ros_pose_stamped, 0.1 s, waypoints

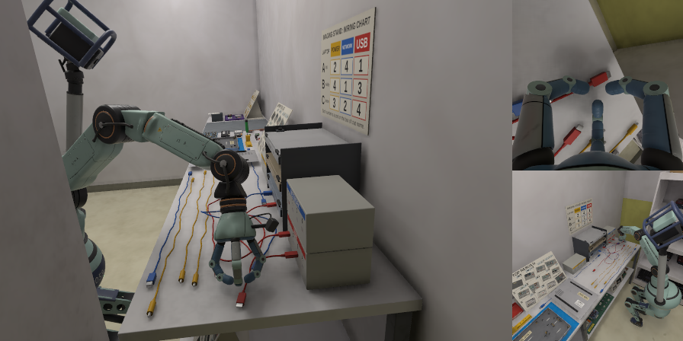R 531 -433 27, -1 -50 -86, -87 -41 25, 27, tips 0 -22 133, 18 11 133, -18 11 132. Base. Camera 536 -974 448, 8 95 -31, 99 -10 -6
pose: {position: {x: 0.5311, y: -0.4328, z: 0.0269}, orientation: {x: 0.831, y: -0.491, z: 0.128, w: 0.228}}
gripper: {position: 0.0266}
thumb: {thumb_x: 0.0000, thumb_y: -0.0216, thumb_z: 0.1327}
index: {index_x: 0.0181, index_y: 0.0107, index_z: 0.1327}
middle: {middle_x: -0.0184, middle_y: 0.0106, middle_z: 0.1324}
base: {forward: 0.0000, left: 0.0000, turn_left: 0.000}

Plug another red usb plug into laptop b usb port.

pose: {position: {x: 0.5311, y: -0.4329, z: 0.0269}, orientation: {x: 0.831, y: -0.491, z: 0.128, w: 0.228}}
gripper: {position: 0.0173}
thumb: {thumb_x: 0.0000, thumb_y: -0.0156, thumb_z: 0.1327}
index: {index_x: 0.0141, index_y: 0.0077, index_z: 0.1328}
middle: {middle_x: -0.0144, middle_y: 0.0087, middle_z: 0.1324}
base: {forward: 0.0003, left: -0.0002, turn_left: 0.000}
